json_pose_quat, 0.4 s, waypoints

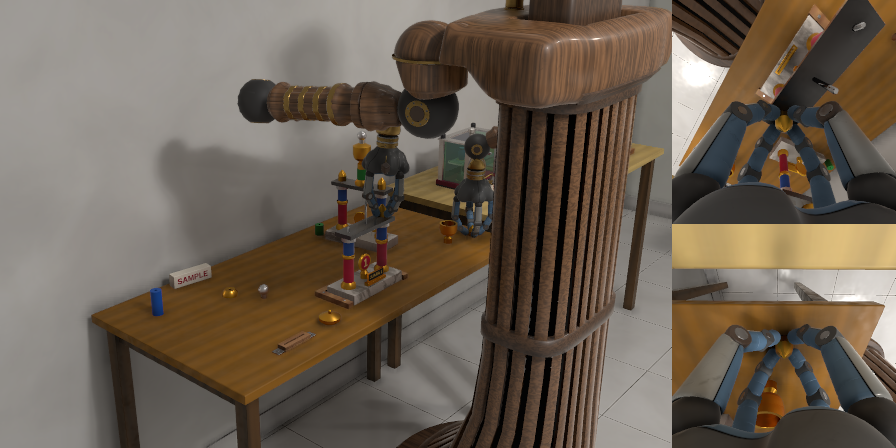R 431 -537 739, 0 0 -100, -71 70 0, 24, tips 0 -21 179, 21 0 179, -1 22 179, -22 0 179. L 446 -74 935, 0 9 -100, 13 99 9, 22, tips 0 21 179, 22 0 179, 0 -20 178, -21 0 177. Base. Camera -878 1619 1713, 62 -70 -36, -75 -66 -1
{"right": {"position": [0.431, -0.537, 0.739], "rotation": [0.000, 0.386, -0.923, 0.000], "gripper": 0.024, "thumb": [0.000, -0.021, 0.179], "index": [0.021, 0.000, 0.179], "middle": [-0.001, 0.022, 0.179], "ring": [-0.022, 0.000, 0.179]}, "left": {"position": [0.446, -0.074, 0.935], "rotation": [0.002, -0.067, -0.997, -0.046], "gripper": 0.022, "thumb": [0.000, 0.021, 0.179], "index": [0.022, 0.000, 0.179], "middle": [0.000, -0.020, 0.178], "ring": [-0.021, 0.000, 0.177]}, "base": [0.000, 0.000, 0.000]}

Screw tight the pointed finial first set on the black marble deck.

{"right": {"gripper": 0.009, "thumb": [0.000, -0.017, 0.177], "index": [0.017, 0.000, 0.178], "middle": [-0.001, 0.018, 0.177], "ring": [-0.019, 0.000, 0.177]}, "left": {"position": [0.446, -0.074, 0.936], "rotation": [0.023, -0.439, -0.897, -0.045], "gripper": 0.007, "thumb": [0.000, 0.012, 0.175], "index": [0.011, 0.002, 0.174], "middle": [0.001, -0.012, 0.175], "ring": [-0.012, -0.002, 0.174]}}
